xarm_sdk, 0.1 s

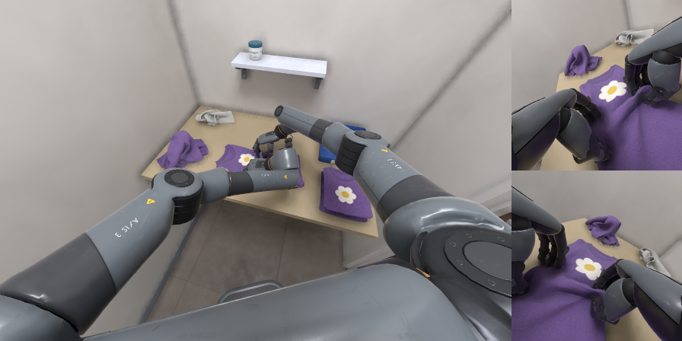R 674 -167 17, -14 13 -98, 46 88 5, 3, tips 19 44 117, 25 63 123, 6 64 122, -14 68 121. L 572 -121 19, 18 -6 -98, -47 -88 -3, 49, tips 17 -12 123, 26 -77 125, 6 -78 124, -15 -77 121. Base. Head -12 52. Camera 122 -15 632, 60 -13 -79, -21 -98 0
right.set_servo_cartesian([674.2, -166.6, 17.3, 177.3, -10.6, 152.8])
right.set_gripper_position(26)
right.move_thumb(19.1, 44.0, 117.4)
right.move_index(25.0, 62.8, 122.8)
right.move_middle(5.6, 64.2, 121.9)
right.move_ring(-14.4, 67.6, 121.1)
left.set_servo_cartesian([572.3, -121.3, 19.4, -178.3, -10.9, -28.6])
left.set_gripper_position(434)
left.move_thumb(17.1, -12.2, 123.4)
left.move_index(26.3, -77.1, 124.6)
left.move_middle(5.6, -78.2, 124.3)
left.move_ring(-15.3, -77.0, 121.1)
base.move(0.0, 0.0, 0.0)
head.move(-11.9, 52.0)

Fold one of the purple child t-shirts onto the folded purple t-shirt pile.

right.set_servo_cartesian([674.1, -167.6, 13.4, 177.5, -10.8, 152.7])
right.set_gripper_position(0)
right.move_thumb(21.1, 62.1, 108.8)
right.move_index(23.0, 44.4, 116.2)
right.move_middle(5.6, 54.3, 119.9)
right.move_ring(-13.4, 60.7, 121.1)
left.set_servo_cartesian([572.4, -121.3, 16.2, -178.1, -10.7, -28.5])
left.set_gripper_position(352)
left.move_thumb(17.0, -16.5, 123.4)
left.move_index(26.3, -72.2, 124.6)
left.move_middle(5.6, -73.3, 124.3)
left.move_ring(-15.3, -72.1, 121.1)
head.move(-12.1, 52.0)
